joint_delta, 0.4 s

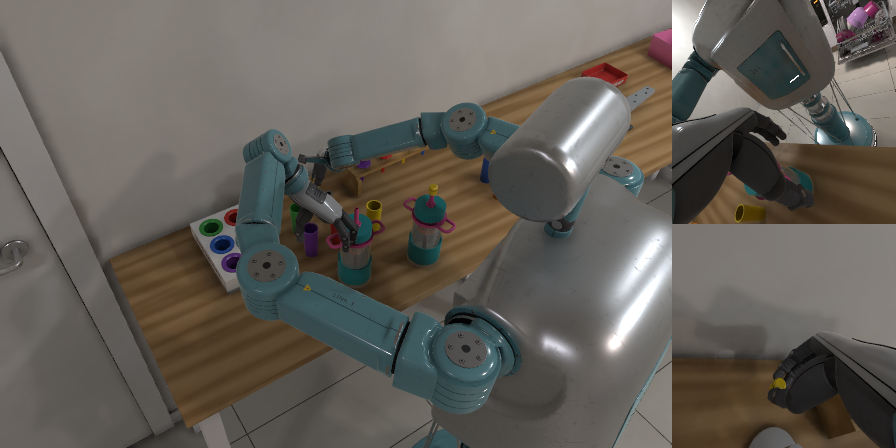R joints 93 8 -118 46 64 -56 115, 713 -161 915, 24 20 -95, 63 -78 0, 10, tips 15 32 124, 21 58 125, 4 56 125. L joints 98 19 -85 68 126 -103 -97, 457 86 1066, -1 0 -100, 89 46 -1, 80, tips 15 1 125, 21 -94 125, 4 -95 125. Torso joints 324. Base. Camera -84 649 1917, 47 -52 -72, -75 -67 -1

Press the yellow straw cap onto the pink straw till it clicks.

R645617492823484467534490t500509498i499495499m500497499 L501500500501500500501501t501500500i500500500m500500500 B500500500
